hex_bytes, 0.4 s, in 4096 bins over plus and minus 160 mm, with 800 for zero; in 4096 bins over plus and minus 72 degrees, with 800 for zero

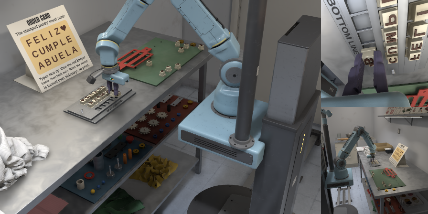R -204 840 1415, -1 100 0, -85 -1 53, 17. Base. Camera 1739, -1 55 84, 100 1 0

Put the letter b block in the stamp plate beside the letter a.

80180886280E800800DC7800800800
